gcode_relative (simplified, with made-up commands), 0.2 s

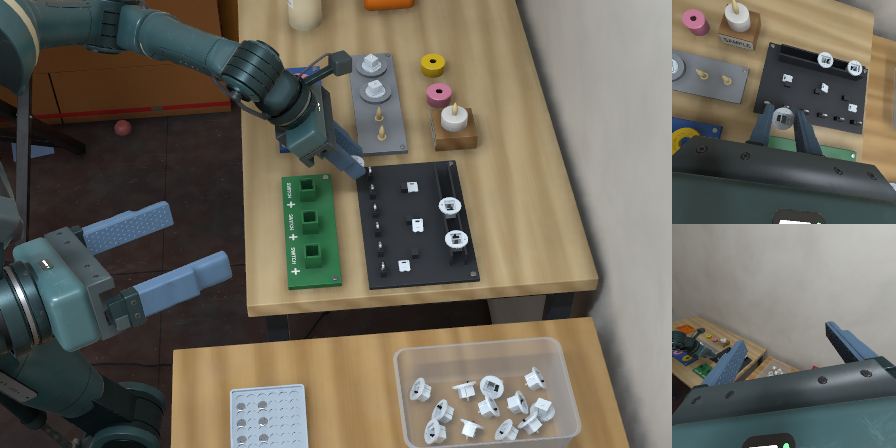R 401 -185 1280, 81 59 -7, 57 -74 37, 110. L 488 321 872, 58 10 -81, 17 -99 0, 29. Base. Camera 592 -748 1946, -8 66 -75, 100 9 -3

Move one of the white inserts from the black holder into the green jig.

T2 G91 G1 X-31.6 Y-5.2 Z-1.8 A0.0 B0.0 C0.0 S23.0
